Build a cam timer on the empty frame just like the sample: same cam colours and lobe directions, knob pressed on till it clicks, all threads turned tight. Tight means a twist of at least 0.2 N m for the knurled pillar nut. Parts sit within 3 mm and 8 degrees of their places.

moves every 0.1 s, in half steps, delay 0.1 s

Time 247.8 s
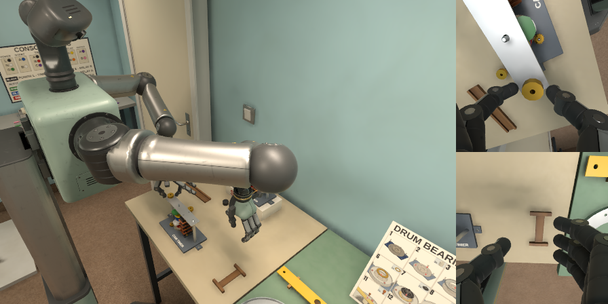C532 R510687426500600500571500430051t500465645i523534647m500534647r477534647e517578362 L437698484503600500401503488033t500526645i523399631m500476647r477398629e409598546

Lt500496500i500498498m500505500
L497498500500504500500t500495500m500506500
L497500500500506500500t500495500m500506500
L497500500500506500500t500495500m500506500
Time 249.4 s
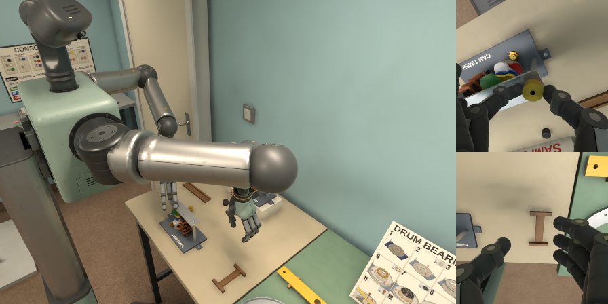C532 R510687426500600500571500430051t500465645i523534647m500534647r477534647e517578362 L436698484499600496506504600021t500521645i523415642m500482646r477414641e413588545

L497498500500612500500r500507503e519474485
L499498499501612499500i500504502m500516494
L499498499501612499500
L499498499500612500500e523476481
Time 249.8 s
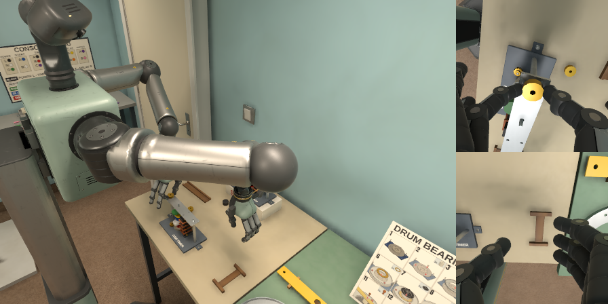C532 R510687426500600500571500430051t500465645i523534647m500534647r477534647e517578362 L436698484497600498573504568021t500521645i523420644m500483646r477422645e416584542

L499498499500612500500
L499498499500616500500
L499498499500616500500
L499498499501614499500e510494488
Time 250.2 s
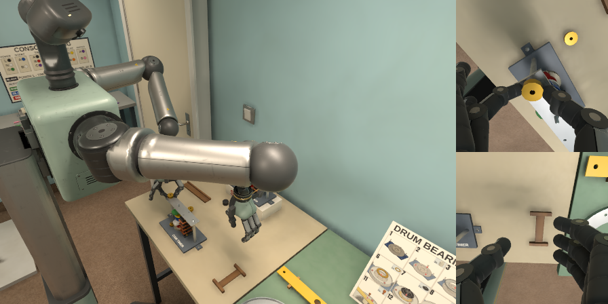C532 R510687426500600500571500430051t500465645i523534647m500534647r477534647e517578362 L436698484496600501598504479021t500521644i523422645m500482647r477423645e421578537

Re500504503 L497498497501614499500
L499498499500614500500e503494497
L499498499500614500500e499506501
L497498500500614500500
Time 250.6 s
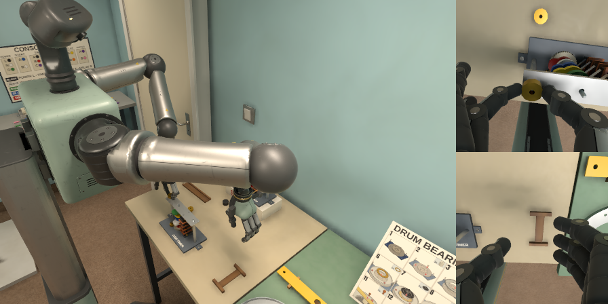C532 R510687426500600500571500430051t500465645i523534647m500534647r477534647e517578362 L436698484498600503547504412021t500520644i523422645m500482647r477423645e422578536

L497498500500612500500e494506508
L497498500500614500500e491508511
L497500500500614500500
L499498499501616499500
